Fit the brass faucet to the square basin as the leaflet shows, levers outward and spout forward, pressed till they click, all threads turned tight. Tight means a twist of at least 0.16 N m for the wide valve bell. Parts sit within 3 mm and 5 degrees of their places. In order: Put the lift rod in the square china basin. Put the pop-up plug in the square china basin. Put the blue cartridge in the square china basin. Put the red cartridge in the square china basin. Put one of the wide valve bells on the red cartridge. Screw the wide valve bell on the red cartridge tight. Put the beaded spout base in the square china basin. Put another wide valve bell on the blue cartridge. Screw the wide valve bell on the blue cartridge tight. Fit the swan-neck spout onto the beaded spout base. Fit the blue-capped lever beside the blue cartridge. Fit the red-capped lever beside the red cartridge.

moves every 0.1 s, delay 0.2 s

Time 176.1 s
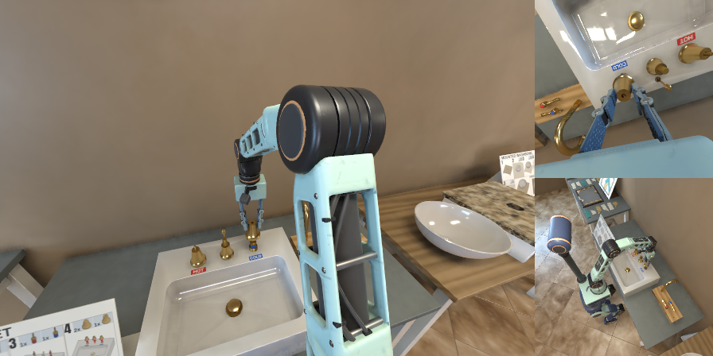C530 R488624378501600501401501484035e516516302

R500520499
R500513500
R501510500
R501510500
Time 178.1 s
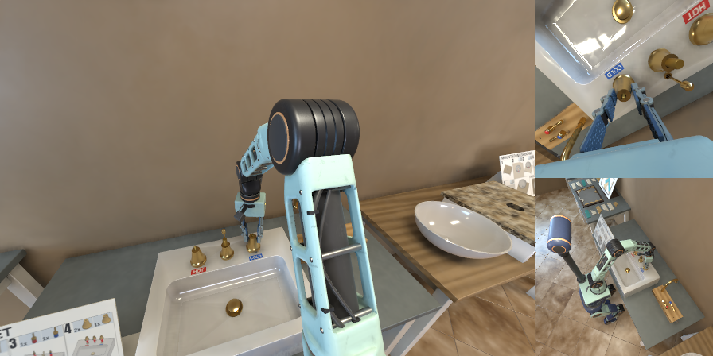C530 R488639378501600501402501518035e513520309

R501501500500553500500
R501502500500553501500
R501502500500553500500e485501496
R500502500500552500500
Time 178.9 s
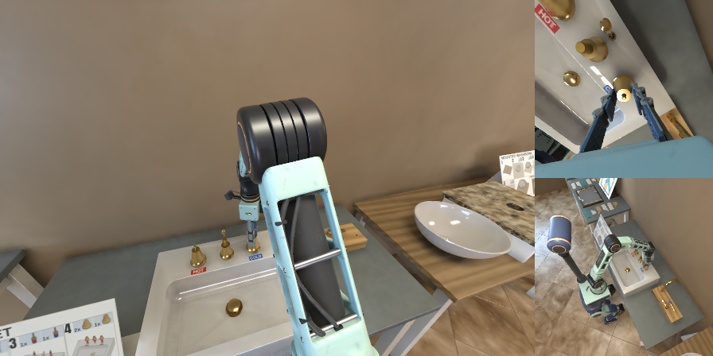C530 R488639378501600501520499598035e503520306

R500502500500553500500
R500502500500553500500e483504496
R500502500500552500500
R501502500501553500500
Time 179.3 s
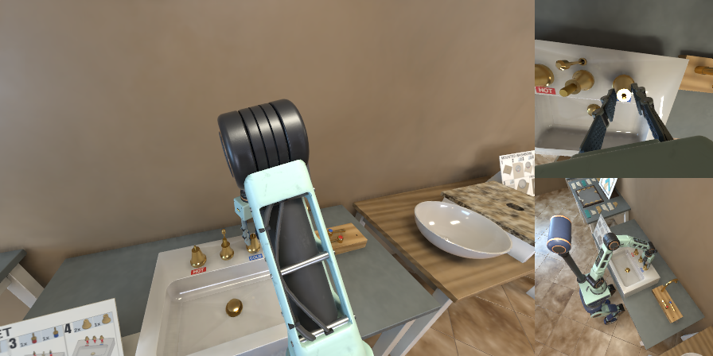C530 R488639378501600501585498552035e498521304

R501502500501553500500
R501503500500553500500
R501503500500553501500
R501503500500553501500e481508497
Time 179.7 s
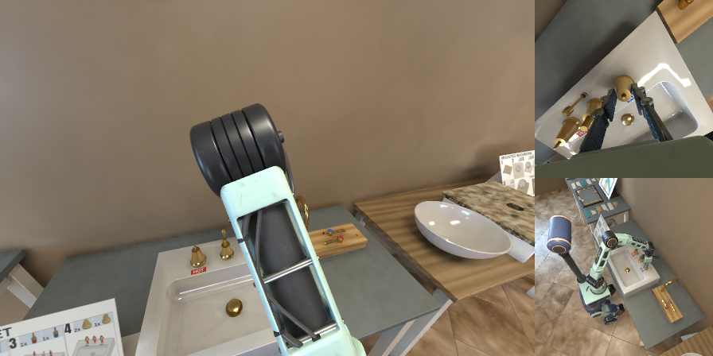C530 R488639378501600501597499475035e491523302

R501503500500552500500
R500503500500552499500
R501503500500553499500
R501503500500553500500
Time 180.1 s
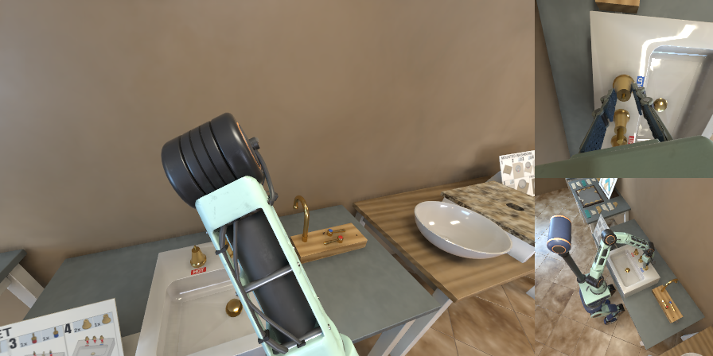C530 R488639378501600501540501408035e482526300

R501503500500553500500
R501503500500553500500e479515497
R501503500500552500500
R501504500500553499500
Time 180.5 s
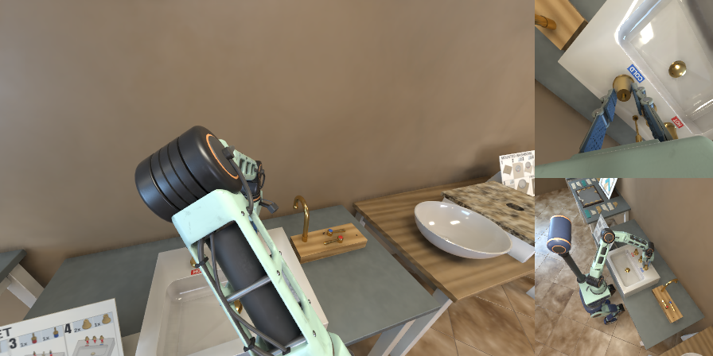C530 R488639378501600501470501404035e477529299

R501504500500552499500
R501504500500550500500
R501504500500541500500
R501504500499530500500
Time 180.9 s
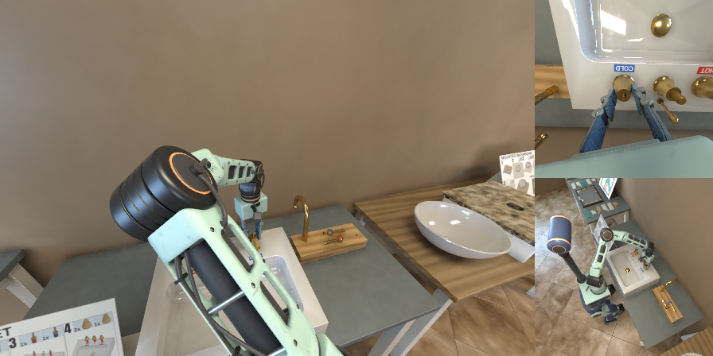C530 R488638378501600502411501455035e469535298

R501504500499516500500
hold
hold
R500500500500500500500
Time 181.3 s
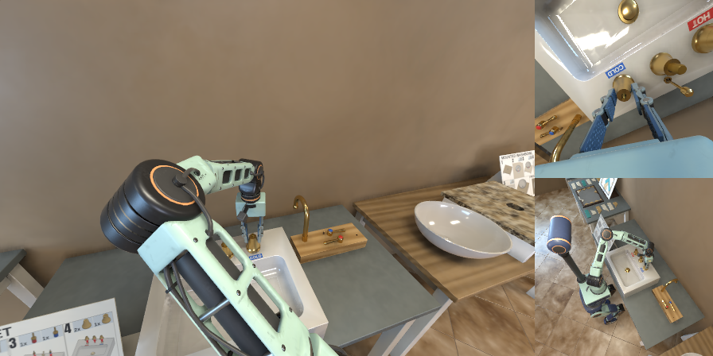C530 R488638378501600501400501500035e465539298

hold
hold
hold
R500499500
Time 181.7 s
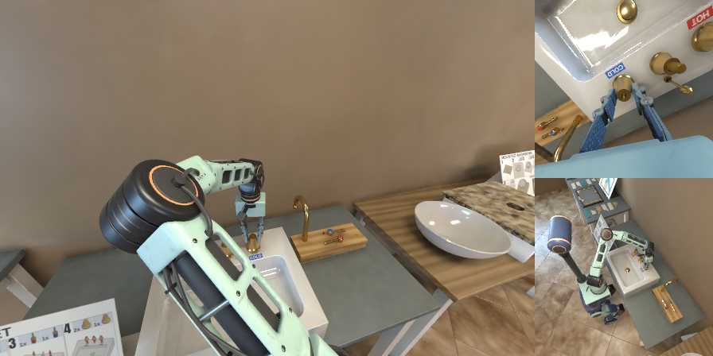C530 R488638378501600501400501501035e465539297

hold
hold
hold
R500499500500500500511
R500500500
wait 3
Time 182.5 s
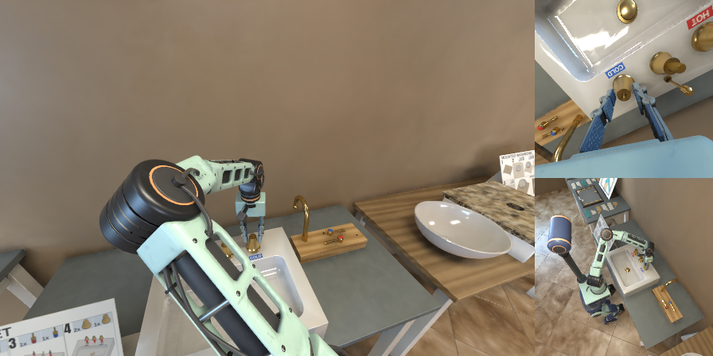C530 R488638378501600501400501501045e465539297

R500502500500493500500
R500504500500481499500
R501503500500468499500
R501501500500456500500
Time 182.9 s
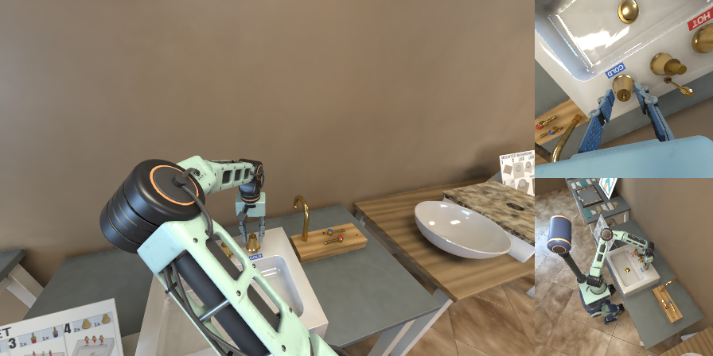C530 R488639378501600501400501492046e466538298

R500500500500448500500
R500500500500446500500
R500499500500447499500
R500499500500446499500e515490502
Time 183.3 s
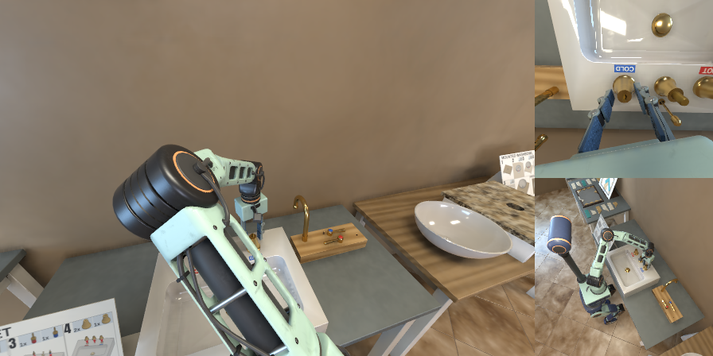C530 R488640378501600501421502439046e471533299

R500500499500446500500
R500500500500446500500
R500499500500447500500
R499499500499447499500
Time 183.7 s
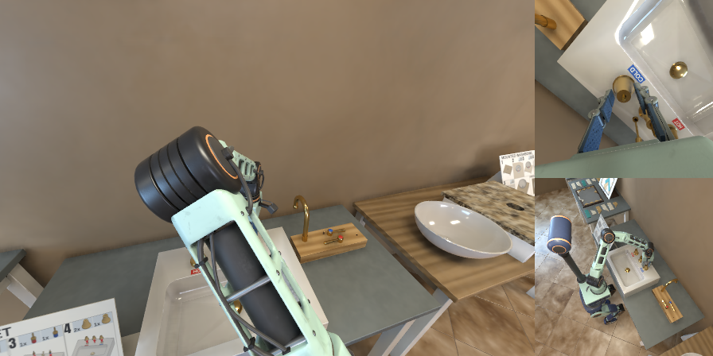C530 R489639378501600501491502400046e479528300

R500500500500447499500
R500500500500447500500
R500499499499446500500
R500500500500447500500e512496504
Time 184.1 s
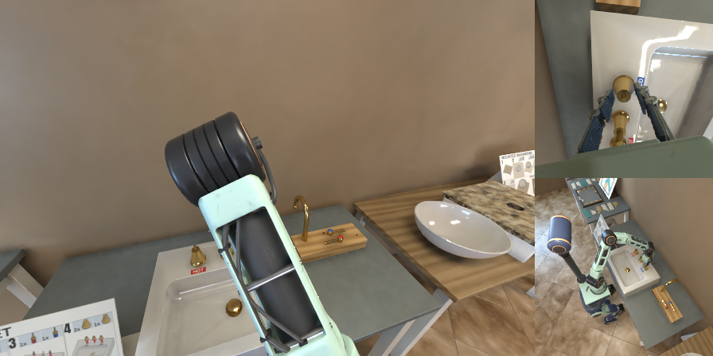C530 R488639378502600501566500425046e487524301

R500500501500447500500
R500500500500448499500
R500500500500447499500
R500500499499446500500
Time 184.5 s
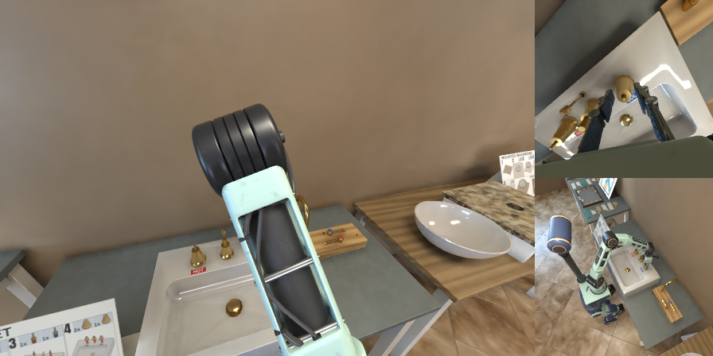C530 R488640378501600501600499498046e493522303

R501500500499447500500
R501499501500446499500
R500499500500447499500
R499500499500447500500
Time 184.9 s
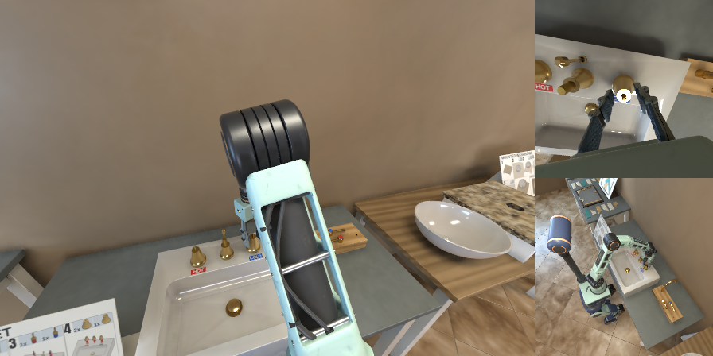C530 R489640378501600501569499572046e500521305

R500500500500447500500
R501500500499448499500e508500503
R500500500499446499500
R499500500500446500500
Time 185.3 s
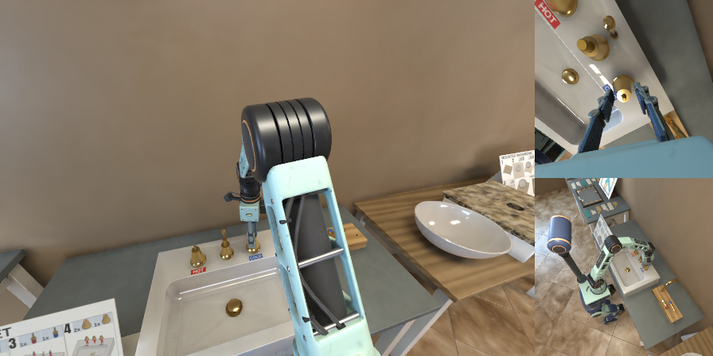C530 R488639378501600502496498600046e505520306

R500500500500446500500
R501500500500447499500
R500500500499447499500
R500500500499448500500
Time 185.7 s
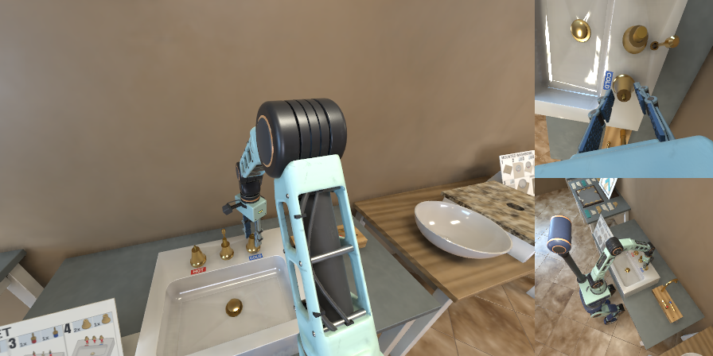C530 R488639378501600501424500565046e510520308

R500500500500453500500
R500500500500465500500
R500500500500479500500
R500500500500492500500
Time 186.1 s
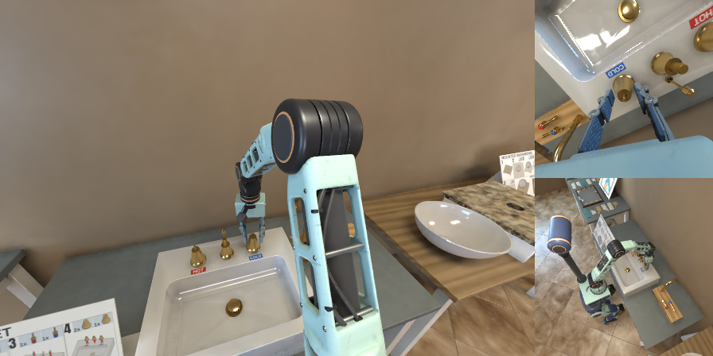C530 R488639378501600501400501493046e515520310

hold
R500500500500500500484
hold
hold
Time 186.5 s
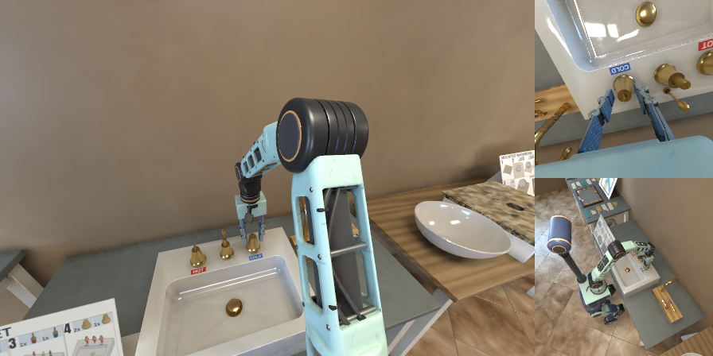C530 R488639378501600502403502474046e517520310

hold
R501500500
hold
hold
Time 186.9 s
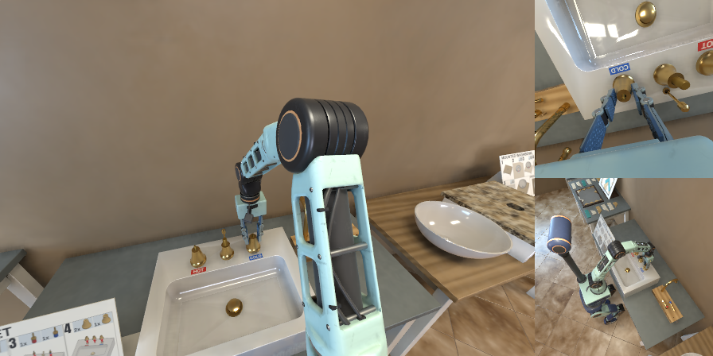C530 R488639378501600502403502474035e517520310

R501500500500512500500
R501500500500525500500
R501500500500537500500
R501500500500547500500
R501500500500552501500
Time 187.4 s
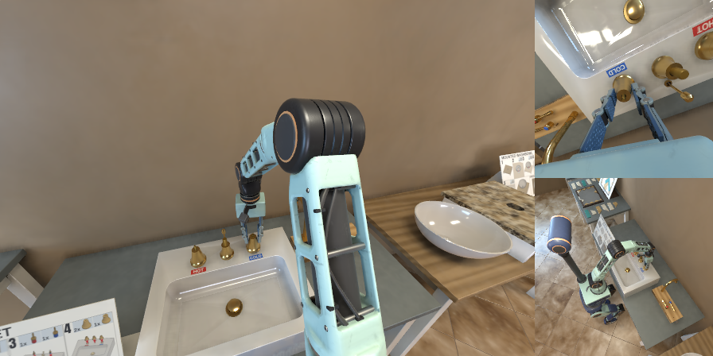C530 R488639378501600501400501499035e516520310

R501500500501553501500
R501501500500552500500
R501501500500552500500
R501501500500554500500
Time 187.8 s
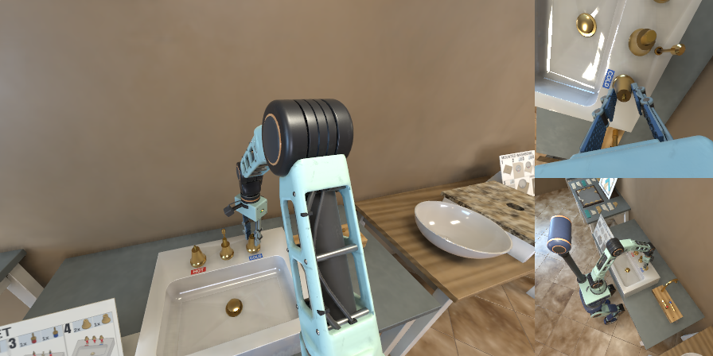C530 R488639378501600501428500570035e512520308

R500501500500552500500
R500501500500553500500e485501495
R500501500500553500500
R500501500500552500500
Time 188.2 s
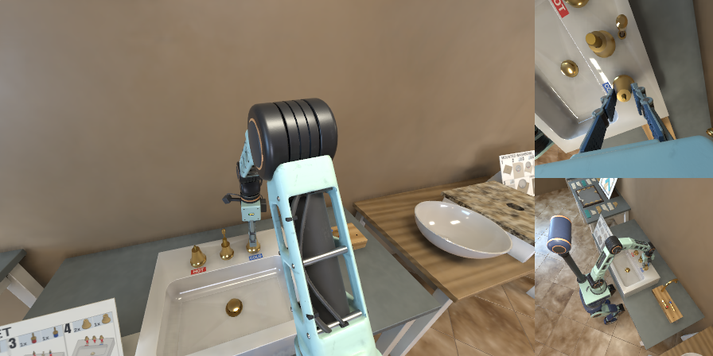C530 R488639378501600501501499600035e507520307

R501501500501553500500
R501501500501553500500
R500501500500552500500
R500501500500552500500
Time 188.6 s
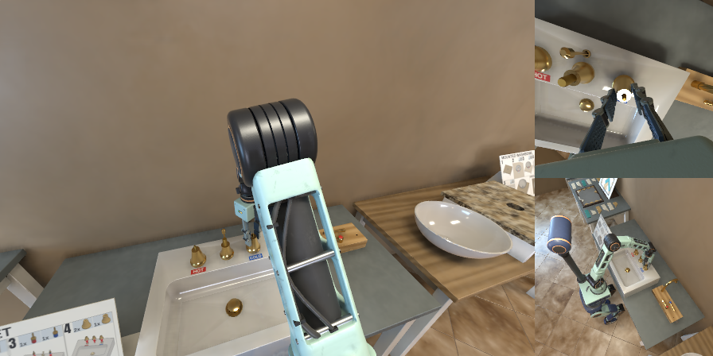C530 R488639378501600501574498568035e501520305

R500501500500553501500e484504496
R501501500500553501500
R500502500500553500500
R500502500500552500500
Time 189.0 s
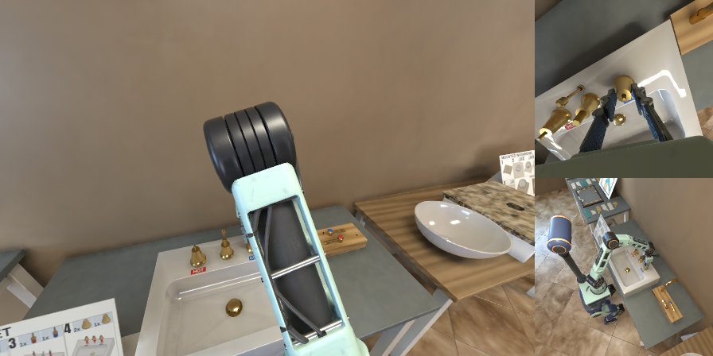C530 R488639378501600501600499494035e495522304

R500502500500552500500
R500502500500553500500
R500502500501553500500
R500502500501552500500e481508495
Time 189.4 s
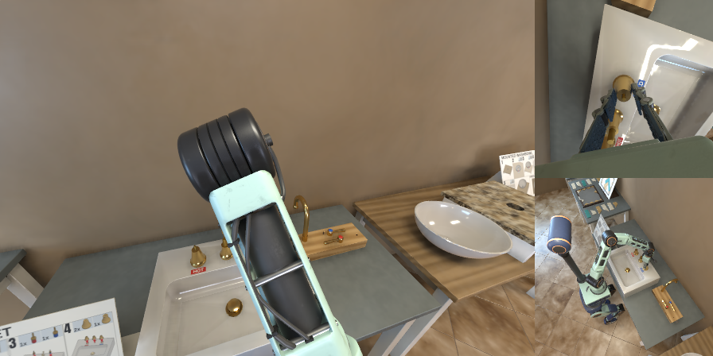C530 R488639378501600501565500424035e489524302

R501502500500553500500
R501502500500552500500
R500502500500553500500
R500503500500554500500
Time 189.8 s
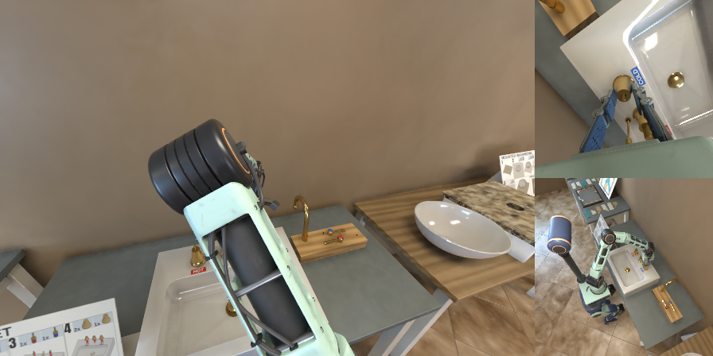C530 R488639378501600501491501400035e482527300

R501503500500553500500e479514497
R501503500500552500500
R501503500500551500500
R501503500500542500500
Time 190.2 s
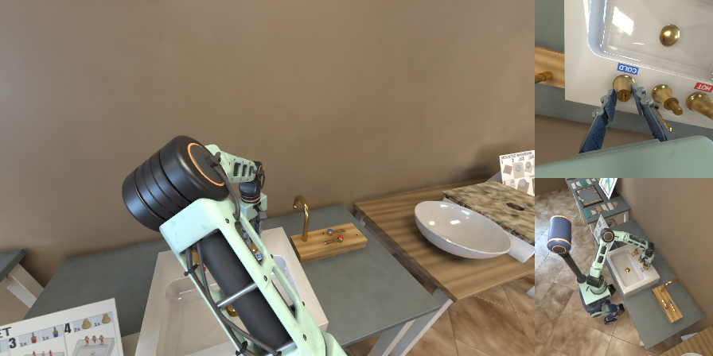C530 R488639378501600501422501438035e474531299

R501503500500530500500
R501503500500515500500
R501503500500505500500
hold
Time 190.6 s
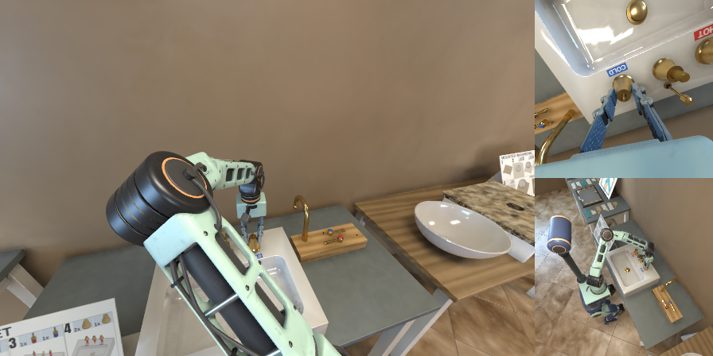C530 R488639378501600502401501489035e468536298

hold
R500500500
hold
hold
hold
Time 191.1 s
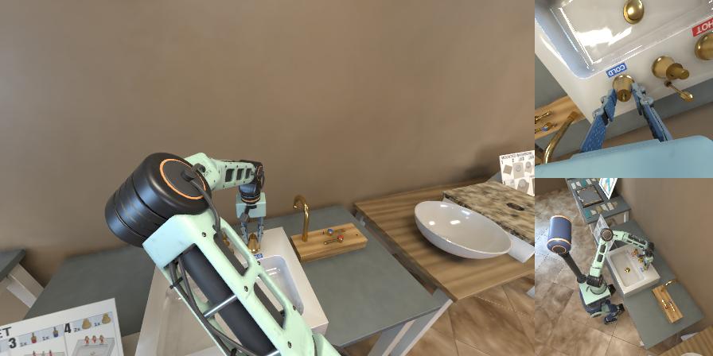C530 R488639378501600502400501491035e467536298

R500500500500500500511
hold
hold
hold
R500501500500495500500
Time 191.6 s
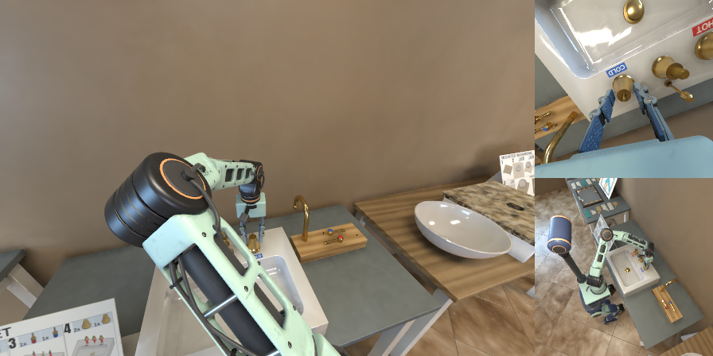C530 R488639378501600502400501491046e467536298

R500502500500485499500
R501502500500473499500
R500501500499460500500
R501500500499451500500
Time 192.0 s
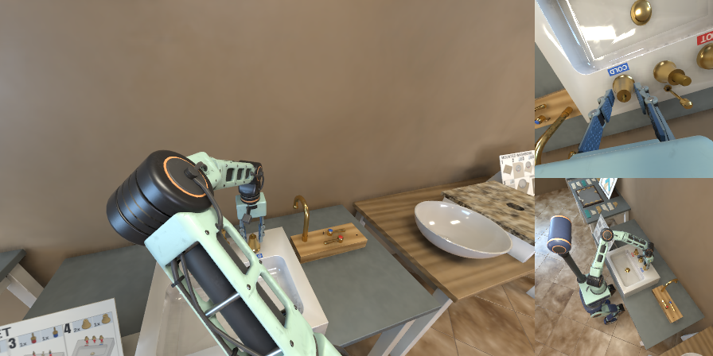C530 R488640378502600502403502476046e468536298

R500500500500448500500
R499499500500448500500
R500499500500447500500
R500500500500448500500e515491502
